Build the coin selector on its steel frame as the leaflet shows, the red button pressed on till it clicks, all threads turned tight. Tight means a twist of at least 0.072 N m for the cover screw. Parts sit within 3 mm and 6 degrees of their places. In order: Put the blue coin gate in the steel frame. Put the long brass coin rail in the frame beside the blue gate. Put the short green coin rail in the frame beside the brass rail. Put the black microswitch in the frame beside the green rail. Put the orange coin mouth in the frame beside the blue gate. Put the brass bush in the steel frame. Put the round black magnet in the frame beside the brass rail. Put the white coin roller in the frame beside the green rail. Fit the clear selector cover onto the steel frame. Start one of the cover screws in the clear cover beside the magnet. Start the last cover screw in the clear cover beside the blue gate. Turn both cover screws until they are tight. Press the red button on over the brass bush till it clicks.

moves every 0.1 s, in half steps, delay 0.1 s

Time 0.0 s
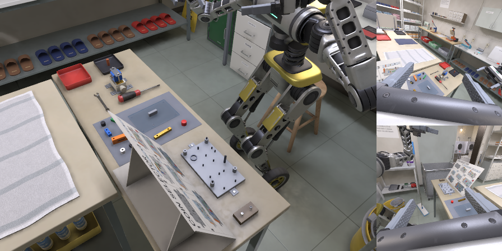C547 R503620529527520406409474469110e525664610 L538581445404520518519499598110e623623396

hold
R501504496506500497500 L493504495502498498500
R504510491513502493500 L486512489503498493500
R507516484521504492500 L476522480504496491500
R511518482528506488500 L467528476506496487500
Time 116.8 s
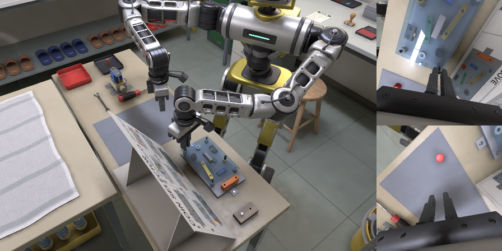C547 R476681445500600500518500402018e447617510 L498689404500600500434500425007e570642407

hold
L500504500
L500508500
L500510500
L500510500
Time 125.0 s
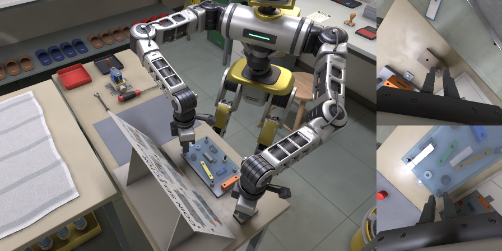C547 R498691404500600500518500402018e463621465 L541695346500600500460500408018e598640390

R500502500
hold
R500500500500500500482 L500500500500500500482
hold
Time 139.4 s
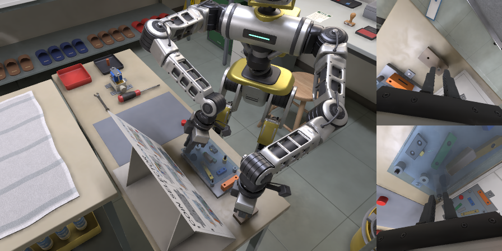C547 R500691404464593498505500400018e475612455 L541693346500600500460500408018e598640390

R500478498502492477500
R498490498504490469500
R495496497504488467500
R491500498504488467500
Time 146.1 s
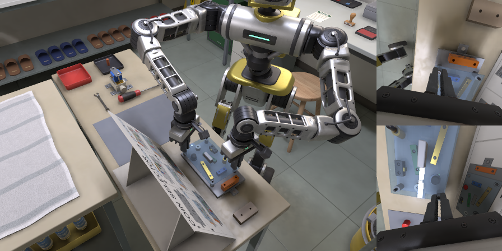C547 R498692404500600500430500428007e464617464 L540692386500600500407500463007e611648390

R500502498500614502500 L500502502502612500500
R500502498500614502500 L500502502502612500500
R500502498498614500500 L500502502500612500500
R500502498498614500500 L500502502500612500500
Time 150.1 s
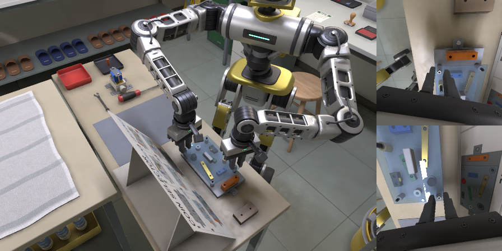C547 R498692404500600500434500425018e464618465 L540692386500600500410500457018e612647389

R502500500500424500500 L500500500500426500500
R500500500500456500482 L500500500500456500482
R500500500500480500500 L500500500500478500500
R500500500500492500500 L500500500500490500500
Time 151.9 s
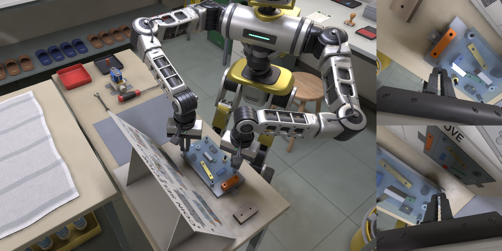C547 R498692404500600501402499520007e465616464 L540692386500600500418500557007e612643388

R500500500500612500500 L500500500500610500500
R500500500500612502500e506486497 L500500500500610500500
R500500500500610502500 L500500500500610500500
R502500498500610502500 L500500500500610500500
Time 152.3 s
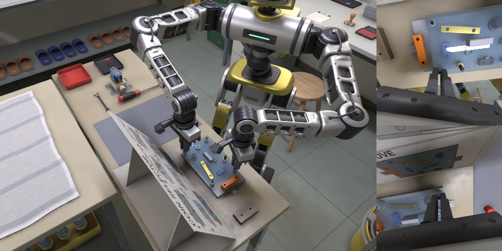C547 R498692404500600500448500585007e465614464 L540692386500600500486500599007e612640388

R502500498500610500500 L500500500500610500500
R502500498498610500500 L500500502500612500500
R500500498498612500500 L500500502500612500500
R500500498498606500500 L500500502502604500500
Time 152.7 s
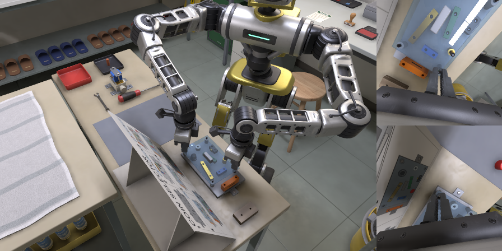C547 R498692404500600501527499596007e466612463 L540692386500600500563500578007e612638387

R500500498500572500500 L500500502502572500500
R500500498500536500511 L500500502500538500511
hold
R500500498500494500500 L500500502502492500500
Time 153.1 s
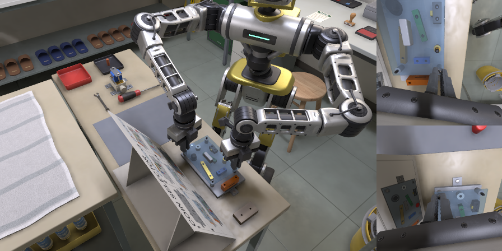C547 R498692404500600501573500568011e466611463 L540692386500600500594500533008e612637387

R500500500500452500500 L500500500502452500500
R500500500500412500500e498504500 L500500500500412500500
R500502502500394500500 L500500500500394500500
R500502500500392500500 L500500500500392500500
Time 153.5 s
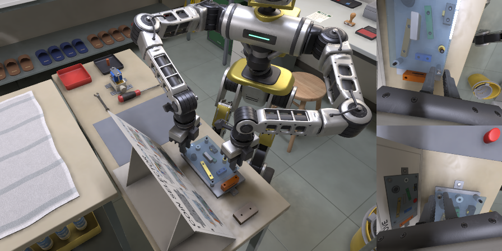C547 R498692404500600501548500588018e466612463 L540692386500600500579500562018e612637387

R500500500500390498500 L500502498500390500500
R500500500500390498500 L500500500500390500500
R500500500500390500500 L500500500500390498500
R500500500500392500500e500502500 L500500500500392498500
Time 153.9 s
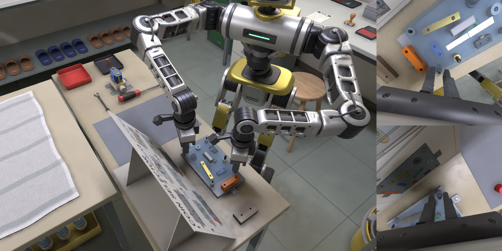C547 R498692404500600500469500595018e465614464 L540693386500600500509500600018e612640387

R500500500500392500500 L500500500500392500500
R500500500500390500500 L500500500500390500500
R500500500500390500500 L500500500500390500500
R500500500502390500500 L500500500500390500500
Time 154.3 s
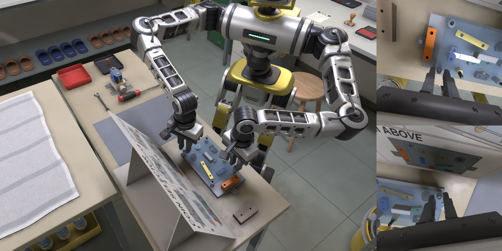C547 R498692404500600500406500534018e465616464 L540692386500600500427500568018e612643388

R500500500502390500500 L500500500500390500500
R500500500500390498500e500500500 L500500500500392500500
R500500500500392498500 L500500500500392498500
R500500500500392500500 L500500500500390498500
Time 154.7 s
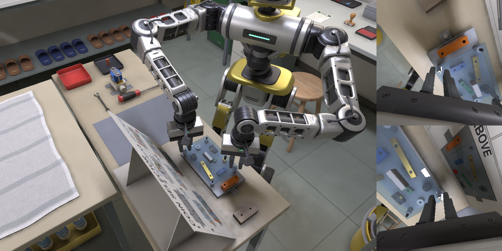C547 R498692404500600500407500464018e465617464 L540692386500600500400500504018e612645389

R500500500500390500500 L498500500500390500500
R500500500502396500500 L500500500500396500500
R500500500502424500500 L500500500500424500500
R500500500500456498482 L500500500500456500482
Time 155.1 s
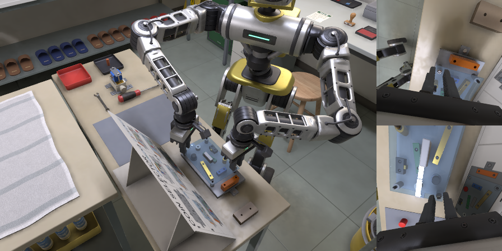C547 R498692404499600501467500406018e464618464 L540692386500600500433500426018e611649390

R500502500500478498500 L500502500500480500500
L500500500500492500500
R500500498500498500500
hold
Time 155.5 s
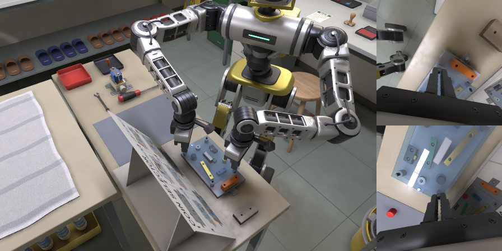C547 R498692404500600501482501402007e464619465 L540692386500600500444500417007e611649390

L500500500500500500500
hold
R500500498500508500500 L500500500500508500500
R500500498500546502500 L500500500500546500500
R500500498498588502500e504488497 L500500500500586500500
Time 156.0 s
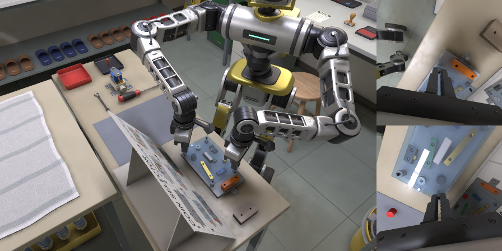C547 R498692404500600501480501402007e464619465 L540692386500600500442500418007e611649390

R500500498498608502500 L500500500500606500500
R500500498498612500500 L500500500500610500500
R500500500498612500500 L500500500500610500500
R500500500500610500500 L500500500500612500500
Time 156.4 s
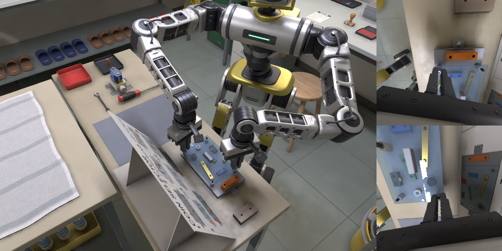C547 R498692404500600501420500440007e464617464 L540692386500600500403500476007e612646389

R500500500500610502500 L500500500500612500500
R500500500500612502500 L500500500500610500500
R500500500500612500500e504488497 L500500500500610500500
R500500500498610500500 L500500500500612500500
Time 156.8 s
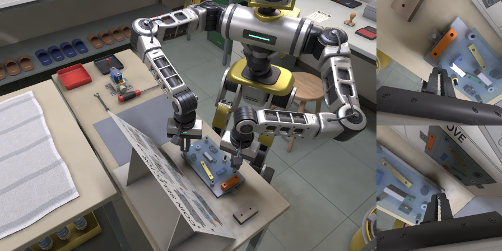C547 R498692404500600501402500518007e465616464 L540692386500600500416500555007e612643388

R500500500500610502500 L500500500500612500500
R500500500500612502500 L500500500500610500500
R502500500500612500500 L500500500500610500500
R502500500500610500500 L500500500500612500500
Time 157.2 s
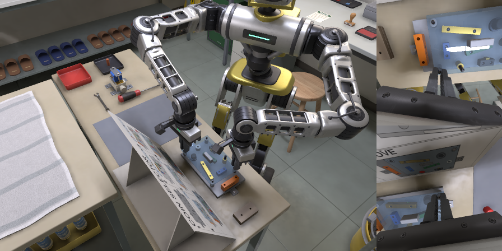C547 R498692404500600501455499589007e465614464 L540693386500600500494500600007e612640387

R502500498500610500500 L500500500500612500500
R502500498498610502500 L500500502500610500500
R502500498498612502500 L500500502500610500500
R500500498498606500500e506484497 L500500502502606500500
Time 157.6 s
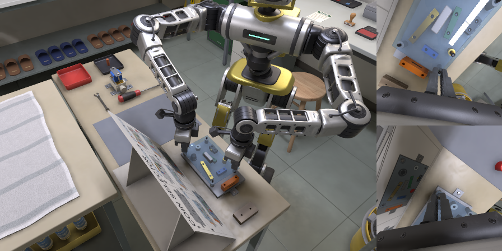C547 R498692404499600501525499597007e466613463 L540693386500600500561500579007e612638387

R500500498498574500500 L500500502502574500500
R500500498500536500511 L500500502500538500511
hold
R500500498498494500500 L500500500502492500500
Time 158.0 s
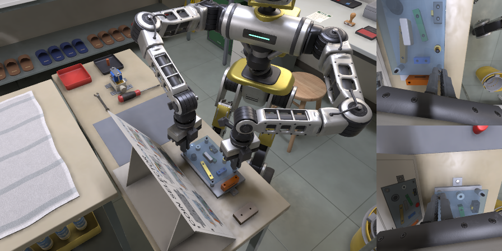C547 R498692404500600501572500569009e467611463 L540693386500600500594500535018e612637387

R500500500500454500500 L500500498502452500500
R500500500500414498500 L500500500500414500500
R500500500500394498500 L500500500500394500500
R500502500500392500500 L500500500500392500500
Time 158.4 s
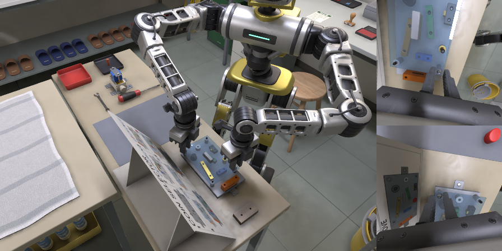C547 R498692404500600500547500588018e466612463 L540693386500600500578500563018e612637387

R500500500500392500500 L500500500500392500500
R500500500500392500500 L500502500500392500500
R500500500500390500500 L500500500500392500500
R500502500500390500500 L500500500500392498500
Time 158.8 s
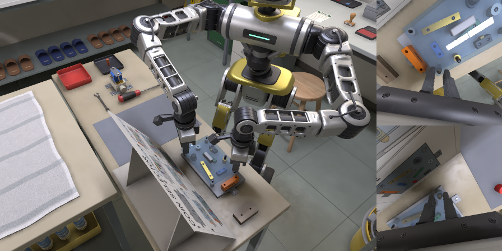C547 R498692404500600500469500595018e465614464 L540693386500600500509500600018e612640387

R500500500500392500500e500500500 L500500500500390498500
R500500502502392500500 L500500500500390500500
R500500500502392500500 L500500500500392500500
R500500500500392498500 L500500500500392500500
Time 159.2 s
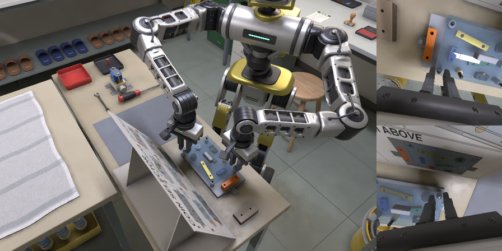C547 R498692404499600500410499543018e465615464 L540693386500600500434500575018e612642388

R498500500500392498500 L500500500500392500500
R500500500500390500500 L500500500500392498500
R500500500500390500500 L500500500500392498500
R500500500500392500500e500498500 L500502500500392500500
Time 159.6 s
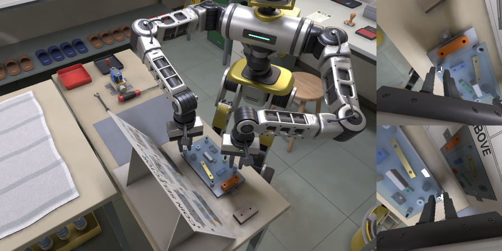C547 R498692404499600500411500455018e464618464 L540693386500600500400500495018e612645389

R500500500502392498500 L500500500500392500500e498522509
R502500500502398500500 L500500500500396500500
R500502500500424500500 L500502500500424500500
R500500500500456500482 L500500500500456500482
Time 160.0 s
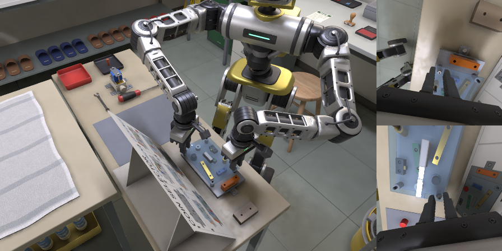C547 R498692404499600501466500406018e464618464 L540693386500600500432500427018e611649390

R500500500500480500500 L500498500500480500500
R500500498500492500500 L500500500500492500500
hold
hold
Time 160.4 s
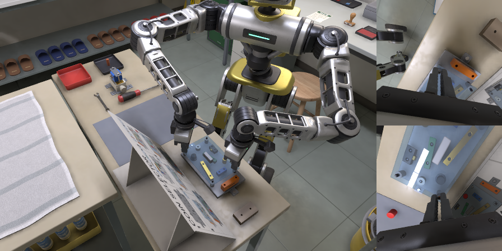C547 R498692404499600501480500402008e464618464 L540693386500600500443500418007e611650391

hold
hold
R500500498500546500500 L500500500500544500500
R500500498498592500500 L500500500500590500500
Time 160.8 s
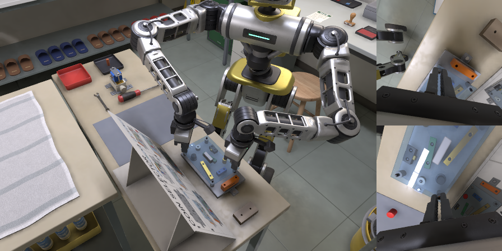C547 R498692404499600501468501405008e464618464 L540693386500600500433500426007e611649390

R500500498498610500500 L500500500500610500500
R500500498498612500500e502490500 L500500500500610500500
R500500498498612500500 L500500500500610500500
R500500500500610502500 L500500500500612500500
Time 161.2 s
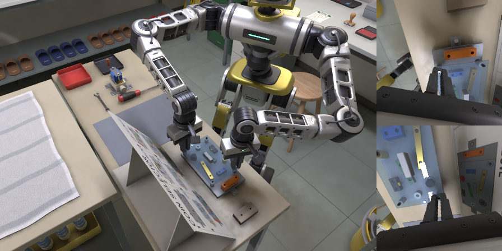C547 R498693404500600500414500449008e464617464 L540693386500600500401500487007e612647389

R500500500500610502500 L500500500500612500500
R500500500498612502500 L500500500500610500500
R500500500498612502500 L500500500500610500500
R500500500500610500500 L500500500500612502500
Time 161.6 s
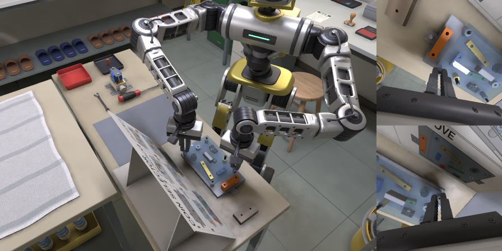C547 R498693404499600500404499529008e465616464 L540693386500600500423500564007e612643388

R500500500500610500500e504488497 L500500500500612502500
R500500500500612500500 L500500500500610500500
R502500500500612502500 L500500500500610500500
R502500498500610502500 L500500500500612500500
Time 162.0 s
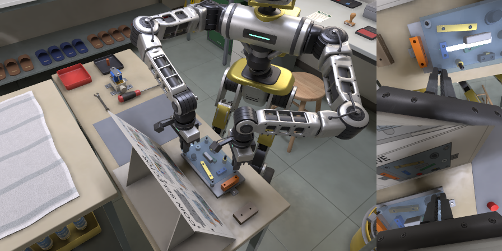C547 R498693404500600501466499594008e465614464 L540693386500600500505500600007e612640387

R502500498500610500500 L500500502500612500500
R502500498498612500500 L500500502500610500500
R500498498498612500500e506484497 L500500502500610500500
R502498498498604500500 L500500502502606500500
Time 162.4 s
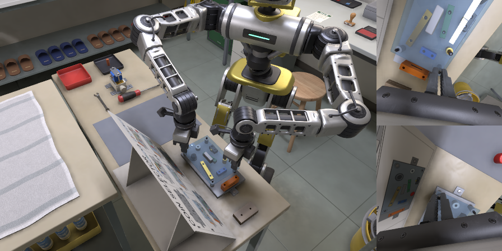C547 R498693404500600501546499589008e466612463 L540693386500600499577500564007e612638387

R502498498498572500500 L500500502502574500500
R500498498500538500510 L500500502500538500511
R500498498500512500500
R500500500500492500500 L500500502502492500500
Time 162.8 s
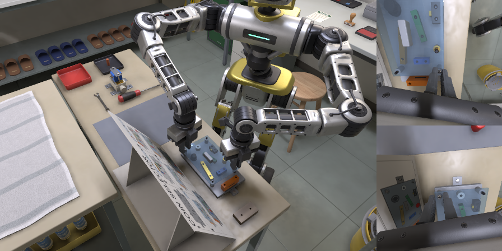C547 R498692404500600501574499567018e467611463 L540693386500600500595500533019e612637387

R500500500500452500500 L500500500502452500500
R500502500500414500500 L500500498500412500500
R500502500500394500500 L500500498500394500500
R500500500500390498500 L500500500500392500500
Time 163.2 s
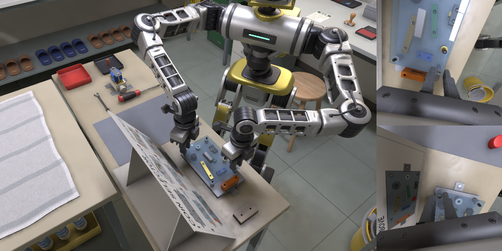C547 R498693404499600501539500592018e466612463 L540693386500600500572500570018e612638387

R500500500500390498500 L500500500500392500500
R500500502500392500500 L500500500500390500500
R500500500500392500500 L500500500500390500500
R500500500500390500500e500500500 L500500500500390498500
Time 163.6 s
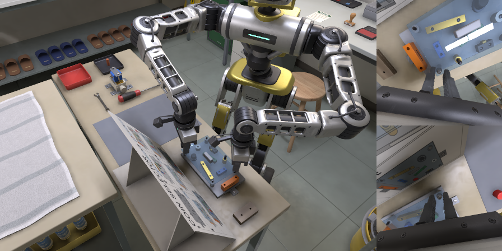C547 R498692404500600500451500587018e465615464 L540693386500600500489500599018e612640388

R500502500500390500500 L500500500500392498500
R500500500500390500500 L500502500500392500500
R500500500502392498500 L500502500500390500500
R500500500502392500500 L500500500500390500500
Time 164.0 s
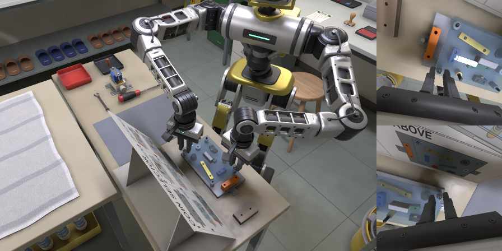C547 R498692404499600500406499533018e465615464 L540693386500600500427500568018e612642388

R500500500500390500500 L500500500500390498500
R500500500500390498500 L500498500500392498500
R500500500500392498500 L500500500500392500500
R500500500500392500500e500500500 L500500500500390500500
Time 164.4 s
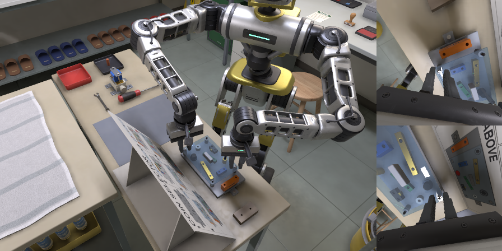C547 R498693404500600500411500455018e464617464 L540693386500600500400500494018e612645389

R500500500500390500500 L500500500500390500500
R500500500502396500500 L500500500500396500500
R500502500502424500500 L500500500500424500500
R502500500500456498482 L500500500500456500482
